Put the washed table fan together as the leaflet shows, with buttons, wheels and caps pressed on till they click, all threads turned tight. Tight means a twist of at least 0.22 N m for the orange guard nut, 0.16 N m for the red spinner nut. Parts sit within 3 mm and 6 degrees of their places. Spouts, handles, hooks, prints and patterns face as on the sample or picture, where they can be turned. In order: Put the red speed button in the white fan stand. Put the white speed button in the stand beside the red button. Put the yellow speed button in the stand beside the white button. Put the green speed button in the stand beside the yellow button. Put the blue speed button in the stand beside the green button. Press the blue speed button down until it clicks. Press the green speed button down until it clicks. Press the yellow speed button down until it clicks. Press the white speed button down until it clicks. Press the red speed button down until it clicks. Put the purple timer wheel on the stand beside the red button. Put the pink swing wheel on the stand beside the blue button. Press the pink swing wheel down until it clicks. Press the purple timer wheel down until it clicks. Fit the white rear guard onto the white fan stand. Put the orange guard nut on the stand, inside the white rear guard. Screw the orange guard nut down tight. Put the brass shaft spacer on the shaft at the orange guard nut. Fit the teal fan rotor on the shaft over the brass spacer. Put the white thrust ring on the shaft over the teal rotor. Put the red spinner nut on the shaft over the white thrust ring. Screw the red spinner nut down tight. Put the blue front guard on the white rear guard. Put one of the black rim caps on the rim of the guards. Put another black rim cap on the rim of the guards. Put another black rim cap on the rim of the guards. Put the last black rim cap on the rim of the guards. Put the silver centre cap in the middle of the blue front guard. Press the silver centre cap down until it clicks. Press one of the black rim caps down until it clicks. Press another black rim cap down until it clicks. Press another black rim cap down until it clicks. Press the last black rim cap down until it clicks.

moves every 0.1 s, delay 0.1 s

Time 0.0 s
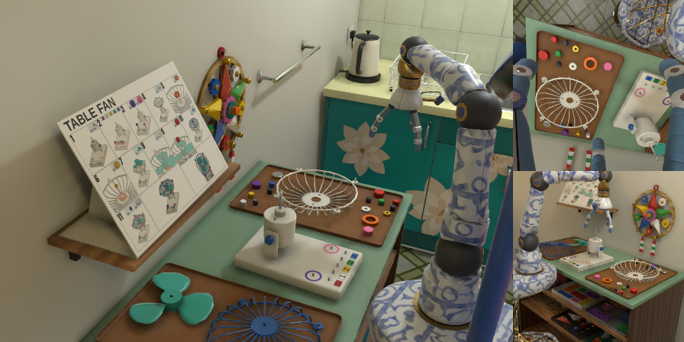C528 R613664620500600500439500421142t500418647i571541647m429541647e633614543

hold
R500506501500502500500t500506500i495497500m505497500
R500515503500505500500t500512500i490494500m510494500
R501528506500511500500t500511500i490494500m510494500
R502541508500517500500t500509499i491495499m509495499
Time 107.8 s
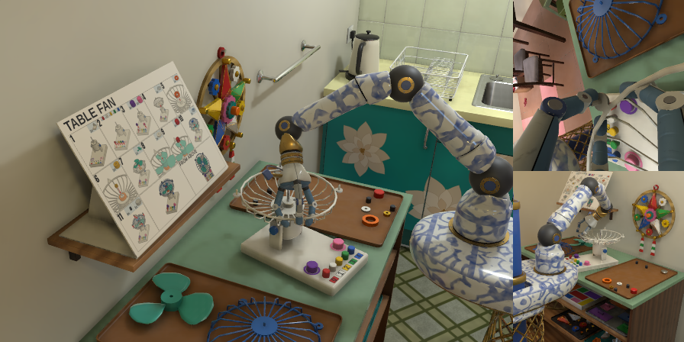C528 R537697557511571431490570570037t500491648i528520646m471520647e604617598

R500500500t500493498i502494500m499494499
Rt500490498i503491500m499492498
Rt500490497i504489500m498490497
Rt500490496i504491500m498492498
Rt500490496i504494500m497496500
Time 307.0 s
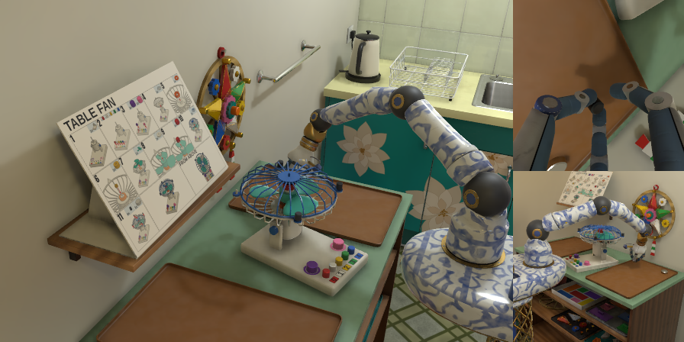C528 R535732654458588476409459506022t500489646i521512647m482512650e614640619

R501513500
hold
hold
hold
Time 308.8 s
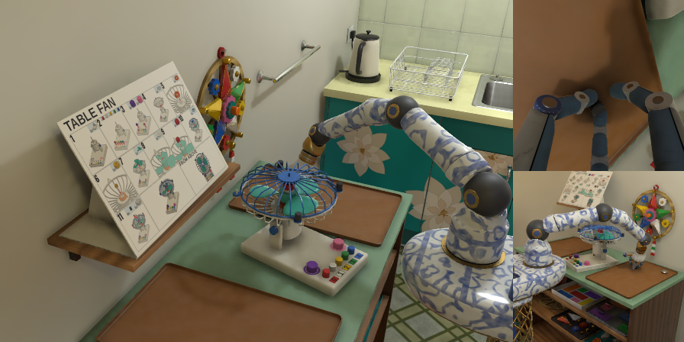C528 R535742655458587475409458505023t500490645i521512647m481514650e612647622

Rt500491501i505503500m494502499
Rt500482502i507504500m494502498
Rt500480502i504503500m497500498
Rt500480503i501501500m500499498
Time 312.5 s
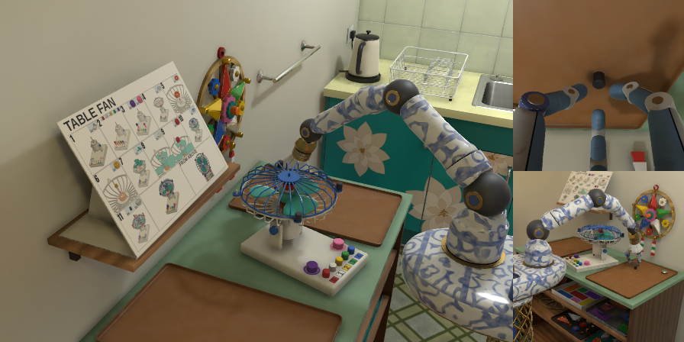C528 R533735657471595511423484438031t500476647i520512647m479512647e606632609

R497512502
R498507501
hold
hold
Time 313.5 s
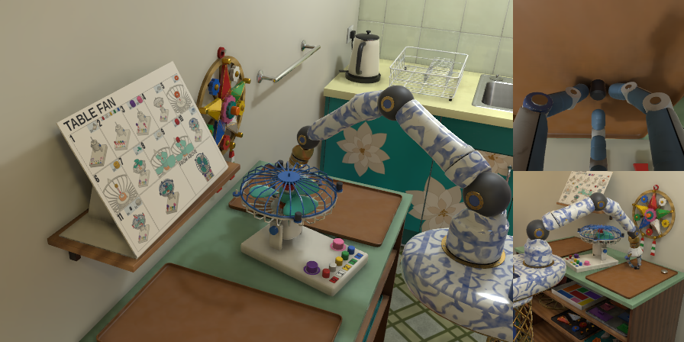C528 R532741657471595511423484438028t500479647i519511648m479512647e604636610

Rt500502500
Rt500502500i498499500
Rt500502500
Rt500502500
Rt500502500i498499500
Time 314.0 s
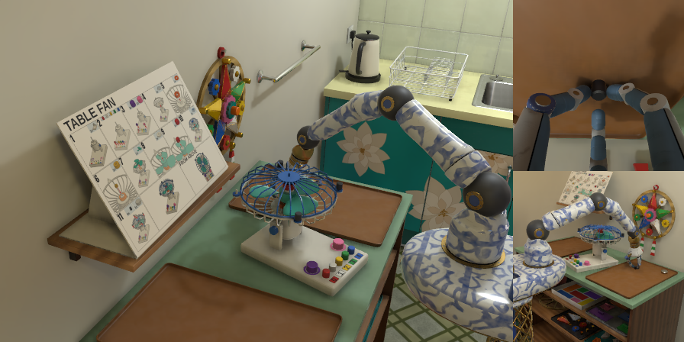C528 R532741657471595511423484438026t500481647i517510648m479512647e604636610

Rt500502500
Rt500502500
R500498500t500503500
R502490500i499499500
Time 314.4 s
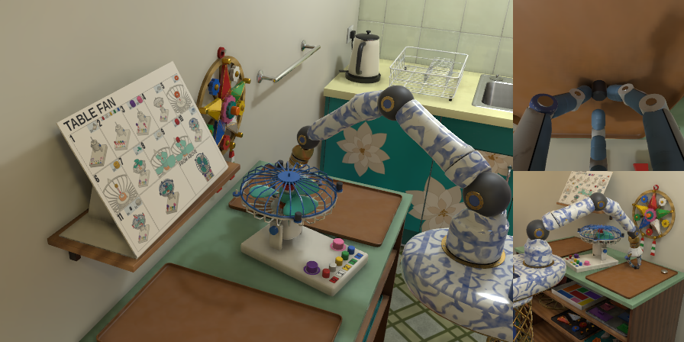C528 R532741657471595511423484438024t500483648i516510648m479512647e604636610

R503480499t500503500
R504468498500498500500t500504499
R504458497500496499500t500504499
R502447496499495499500t500506498
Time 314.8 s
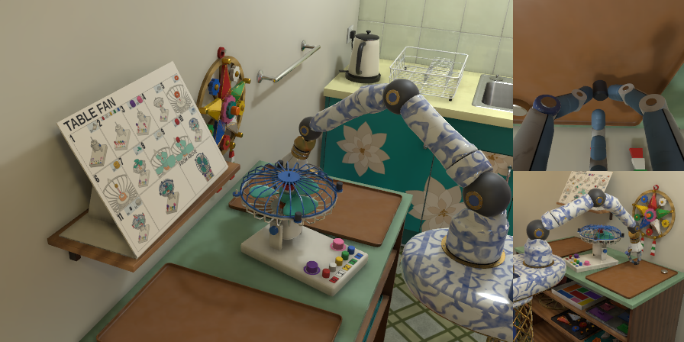C528 R533730657471595511425485436023t500485648i517511649m479512647e606630609

R498440494499493498500
R492438492499492497500
R486439487499491497500
R480443481499490497500
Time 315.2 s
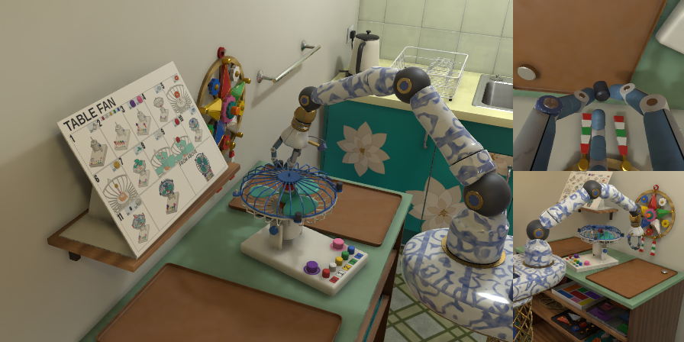C528 R531705654473596507431486429023t500488647i518512649m479512647e611621604

R475449475499490498500
R470457468499490498500
R467464461500490499500
R466473454500490500500
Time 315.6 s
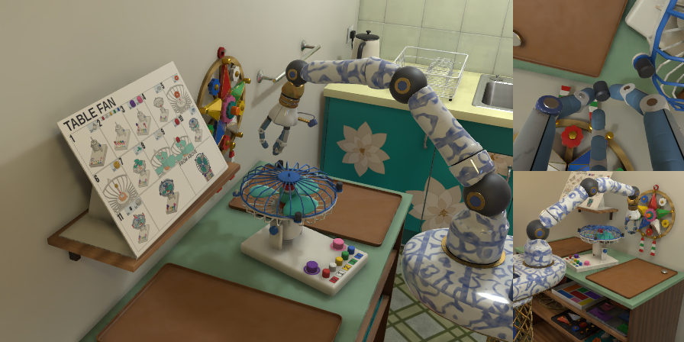C528 R521685641475597503442488419023t500488647i518512649m479512647e607619598

R466480450500490501500
R467487448500490502500
R469493446499491503500
R471499444499491504500
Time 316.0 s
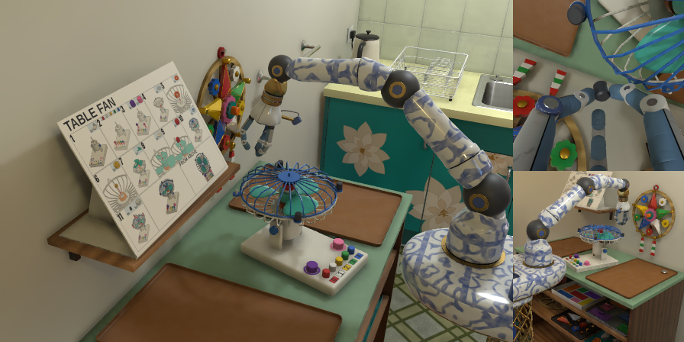C528 R507677619474596500455487412023t500488647i518512649m479512647e600618590

R473505444500492503500
R476511447500495502500
R479516450499497502500
R487518466
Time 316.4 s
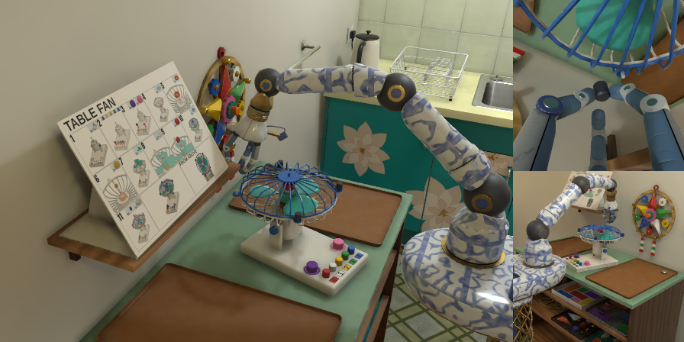C528 R497680595470595497464485408023t500488647i518512649m479512647e595617582

R494517482500499501500
R498511493
hold
hold
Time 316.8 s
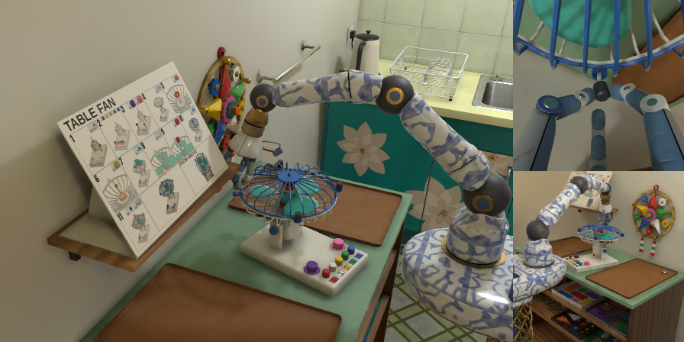C528 R494686588470595496465485408023t500488647i518512649m479512647e593618578

hold
R500501502496501500500
R500502503493503499500
R500503503492504499500
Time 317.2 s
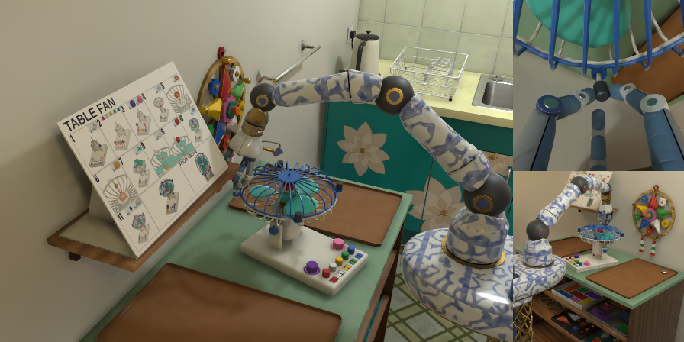C528 R494686588470595493464482409023t500488647i518512649m479512647e593618579

R501503503492503499500
R501502503491503499500
R500503503492503499500
R500506501495502499500
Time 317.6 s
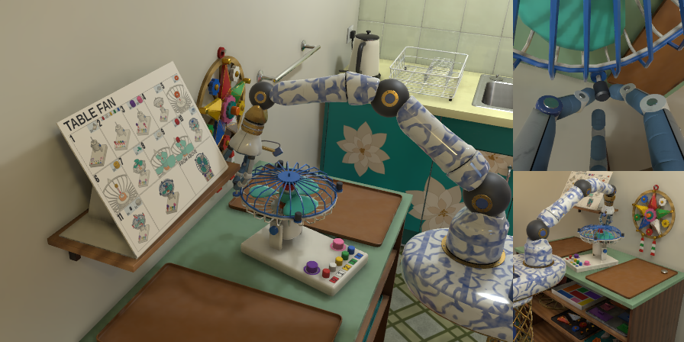C528 R494687589471594483459472413023t500488647i518512649m479512647e592622583

R500507500498501499500
R501508500
R500507500
R500504500
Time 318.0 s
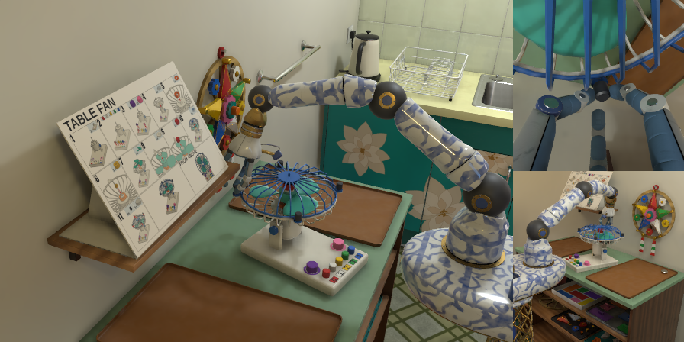C528 R494690589472594480457469415023t500488647i518512649m479512647e591624585

hold
hold
Rt500500499i498498499
Rt500500499i499499500
Rt500499500i501500500
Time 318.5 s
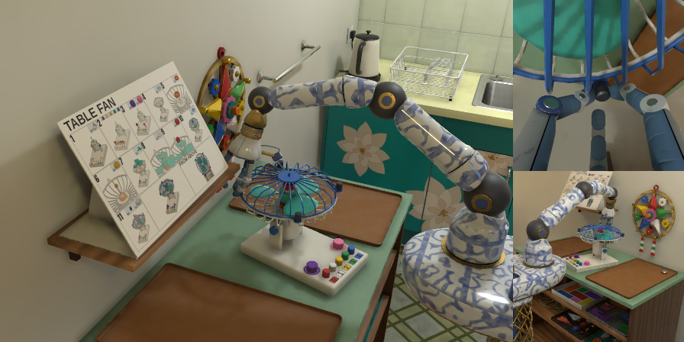C528 R494691589472594481457470415023t500488647i518512649m479512647e591624585

Ri501501500m499501500
Rt500498501i502501500m498501500
Rt500497500i502501500m497502500
Rt500493500i504502499m495503500
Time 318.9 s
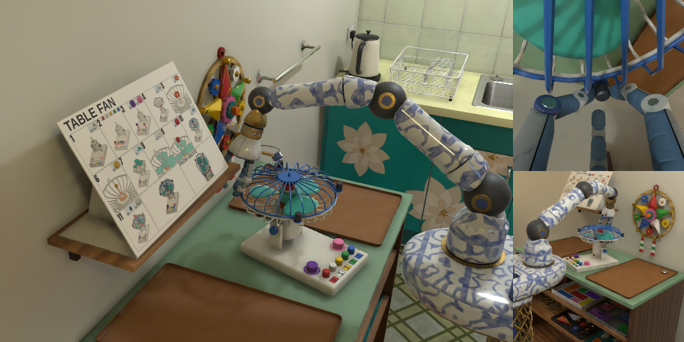C528 R494691589472594481457470415025t500486647i519513649m479512647e591624585

Rt500486499i507503498m491505500
Rt500483499i510504498m487507500
Rt500483500i510505499m487508500
Rt500486500i507503499m492505500
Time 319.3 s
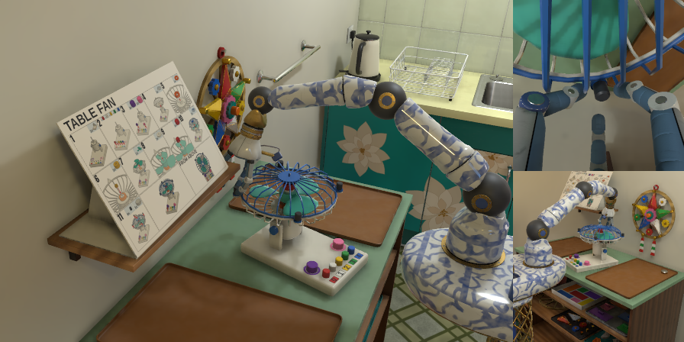C528 R494691589472594481457470415045t500474646i526516648m470517647e591624585

Rt500488500m497502499
Rt500490500m501499500
Rt500490500m503498500
Rm504498500
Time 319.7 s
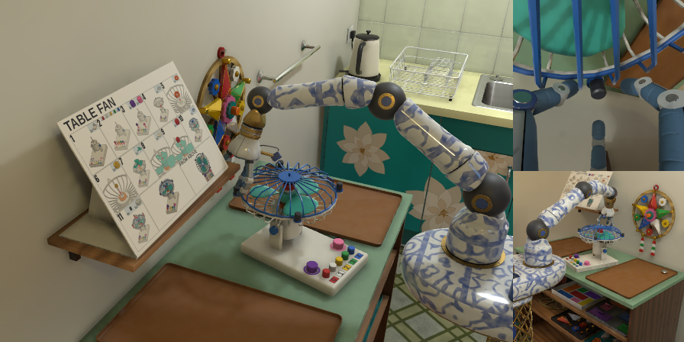C528 R494691588472594481458470414061t500465646i532519647m463521646e591624584

Rt500491501m504498500
R502500504
R498493503t500491502
R495485504
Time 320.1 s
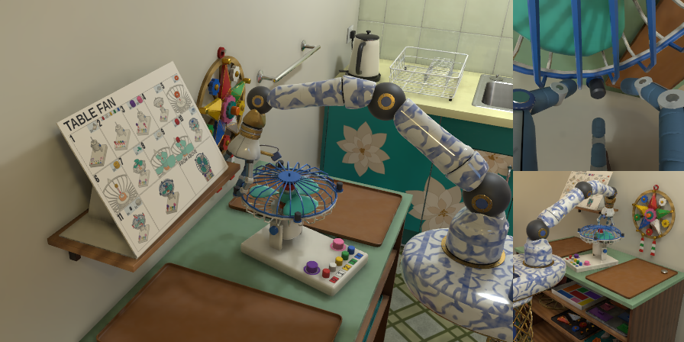C528 R494690588472594481458470414060t500463646i533519647m467519647e591624584

R497479512
R504477523t500504500
R516480538t500507499
R526486549
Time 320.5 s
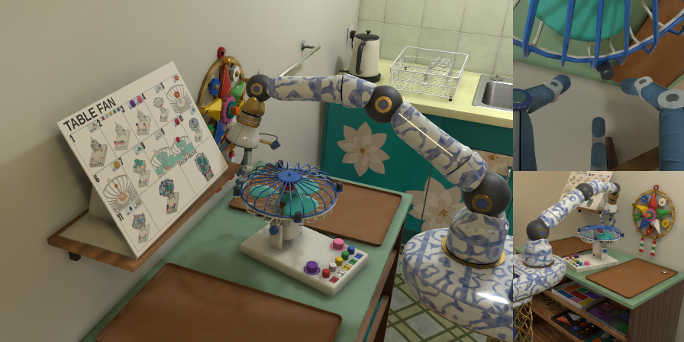C528 R493682594472594481457470415064t500456647i533519647m468519647e589627585

R532490554500501500500
R534494554501503500500
R534498553503507500500
R535501553505511499500
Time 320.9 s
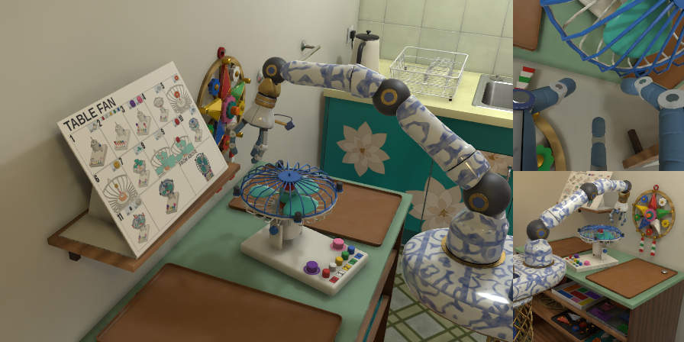C528 R505678616471594481456470416060t500462646i533519647m468519647e597625594

R535504551506514499500
R535507552507516500500
R535511551507517501500
R533515550507517502500
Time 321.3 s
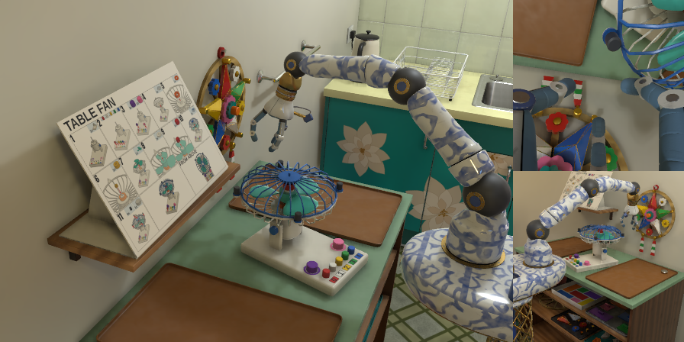C528 R519680639469595495440476424060t500462646i533519647m468519647e607619599

R532519550508518503500
R530524549508518503500
R526530547508518504500
R521536546508518505500
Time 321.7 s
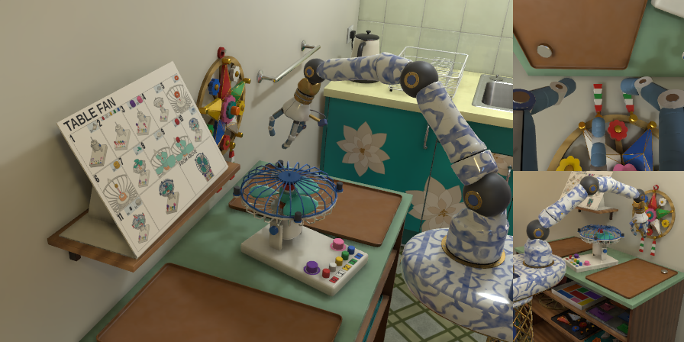C528 R532688662466593513423480440060t500462646i533519647m468519647e615616602

R515541543507517506500
R509546541507517507500
R501550539507516507500
R494551534506514507500
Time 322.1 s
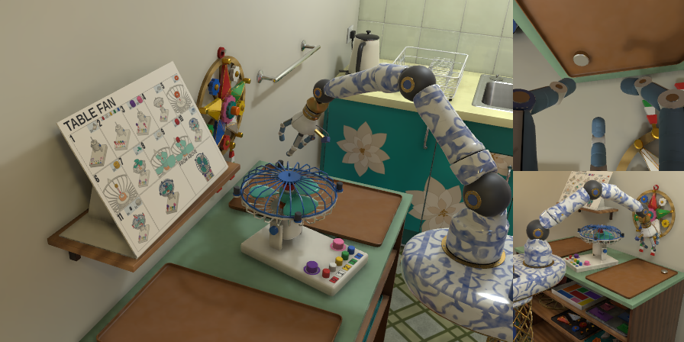C528 R538705682463588531411478459060t500462646i533519647m468519647e614622607

R488550531506512507500
R485547528505510506500
R485536520504507504500
R488524512
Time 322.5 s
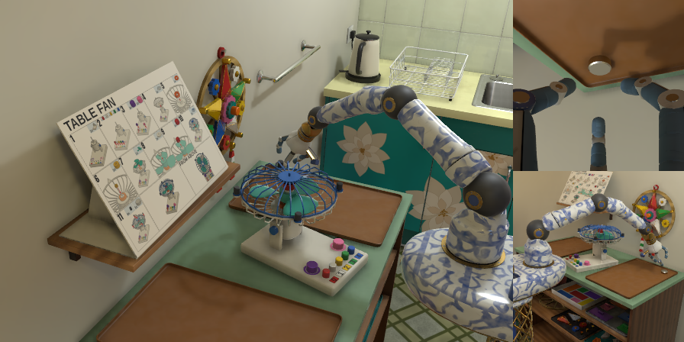C528 R535726696462582544408471474060t500462646i533519647m468519647e606639614

R493513505502501501500
hold
R499500499500500501500
hold
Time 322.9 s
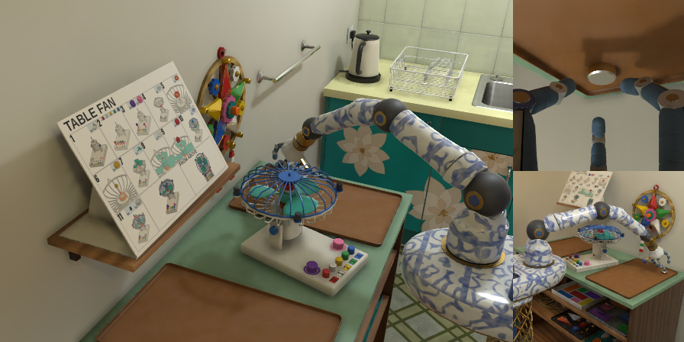C528 R532733700462580547407470476060t500462646i533519647m468519647e602647615

hold
R493508505
R488515510
R489519511
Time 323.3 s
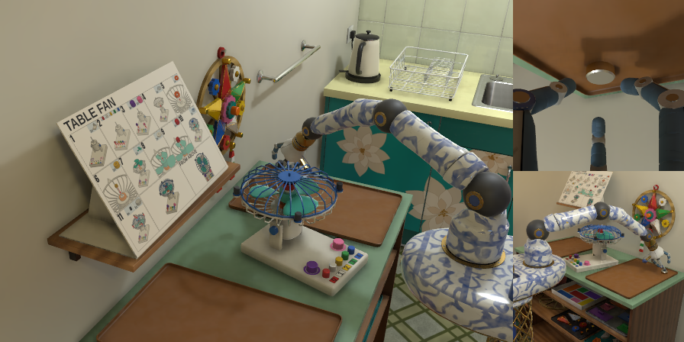C528 R530733700462580546408470476060t500462646i533519647m468519647e602649615

R492515509
R496509505
hold
hold
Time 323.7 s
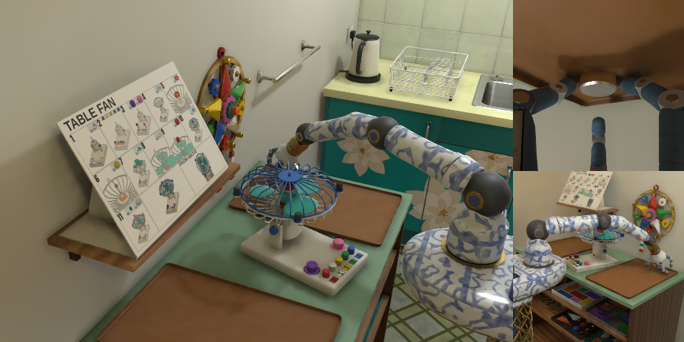C528 R527740704462580546408470476059t500462646i533519647m468519647e600662617

hold
Ri497499500
Rt500502501i498499501
Ri498499501
Ri497498500
Ri497498500
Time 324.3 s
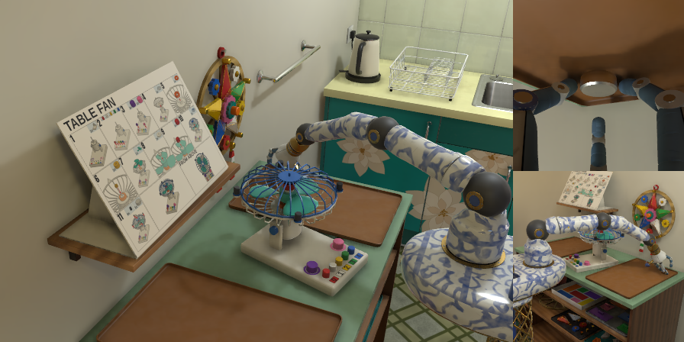C528 R527740704462580546408470476057t500464647i531518647m468519647e600661617

Ri497498500
Ri497498500
Ri496498500
Rt500501501
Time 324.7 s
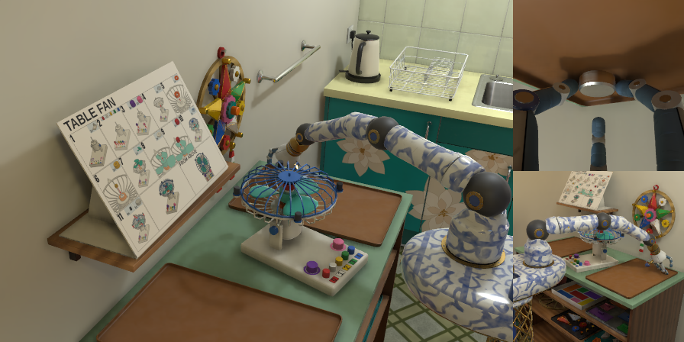C528 R527740704462580546408470476053t500465647i527516647m468519647e600661617

Ri496498499
Ri496497499
Ri496496498
hold
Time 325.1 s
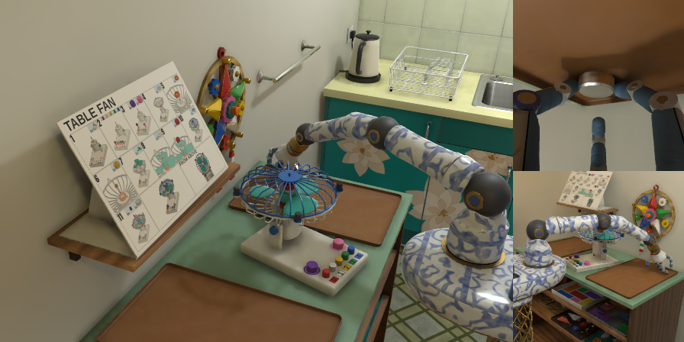C528 R527740704462580546408470476051t500465648i524515647m468519647e600661617

Ri497495499
hold
R501494498i498495499
R503484496
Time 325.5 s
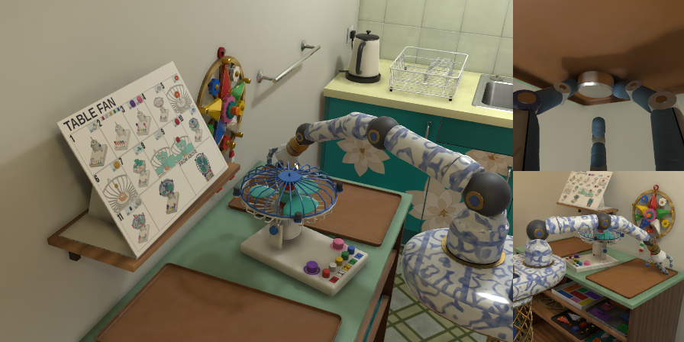C528 R527739704462580546408470476051t500465648i524513647m468519647e600661617

R504472490500501500500
R505464481i497497499
R503457470500502500500
R503454462
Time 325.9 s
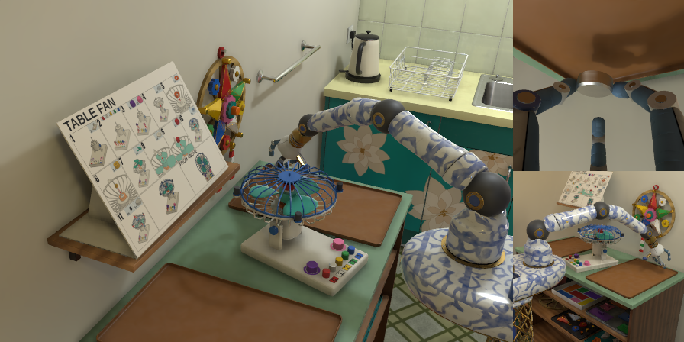C528 R529727698462580547407470477051t500463648i523513647m468519647e601647614

R501453456499502500500
R501454453499503499500
R500455451500504499500
R499456449500504499500
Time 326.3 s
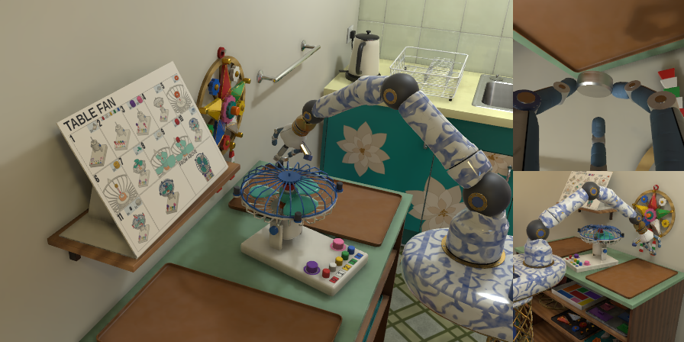C528 R530707679464580549407469481051t500463648i523513647m468519647e602623599

R499458449499503499500
R499460448499503499500
R499461446499504500500
R498462445500504500500
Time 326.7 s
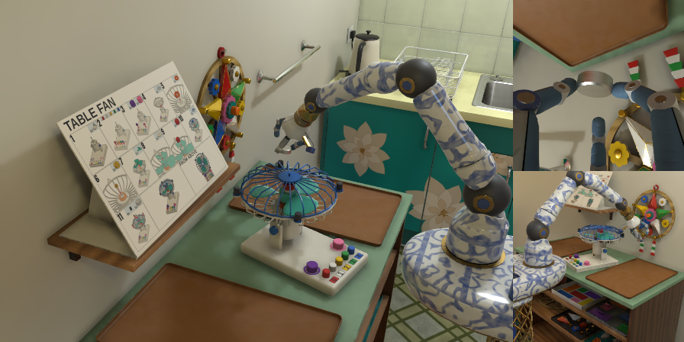C528 R530690657466580550406469485051t500463648i523513647m468519647e605607578

R498463444500504499500
R498466444500504499500
R498468443500504499500
R498470442499503499500
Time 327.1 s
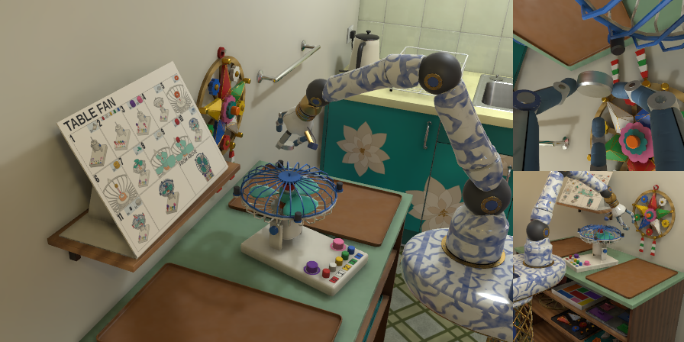C528 R531675633469579552405469490051t500463648i523513647m468519647e613598560

R498474440499503499500
R497478437500503500500
R497490440500503500500
R498505446
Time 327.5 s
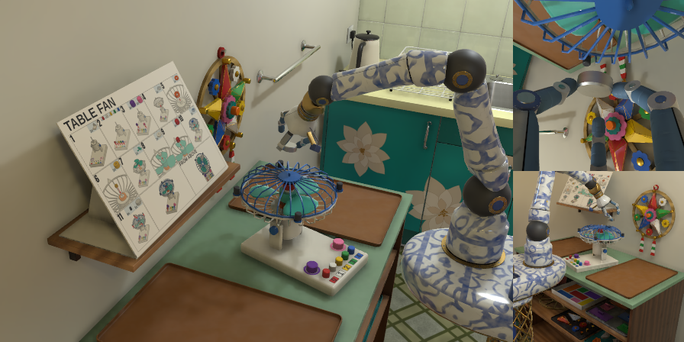C528 R531665607471580553405469494051t500463648i523513647m468519647e622593550

R498516463500502499500
R499520483
R499516496
R500507500
